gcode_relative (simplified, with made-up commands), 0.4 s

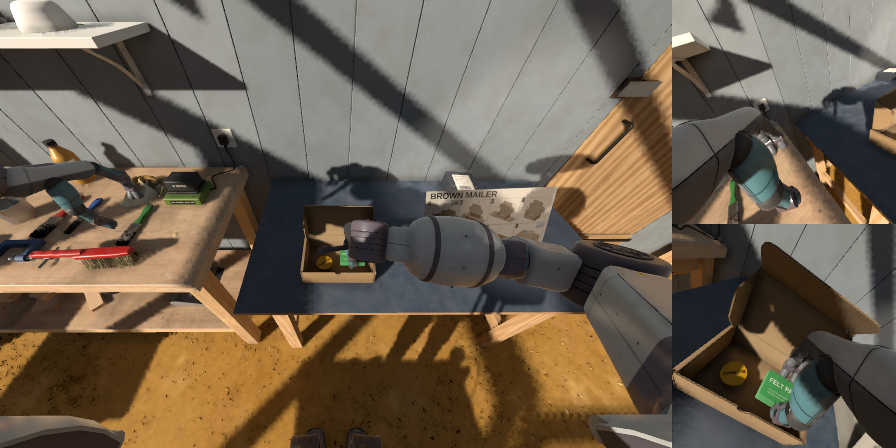R 545 -52 912, -1 -1 -100, 100 -2 -1, 44, tips 21 24 153, 29 89 154, 6 89 154. L 535 524 1135, 9 -27 -96, -97 17 -14, 69, tips 22 -13 154, 30 -102 155, 6 -103 155. Base. Head 0 49. Camera 141 0 1518, 66 0 -75, 0 -100 0

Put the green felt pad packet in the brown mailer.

T1 G91 G1 X21.3 Y-1.0 Z-50.4 A0.2 B0.1 C-0.3 S29.4
T2 G91 G1 X0.0 Y0.0 Z0.0 A0.0 B0.0 C0.0 S69.4
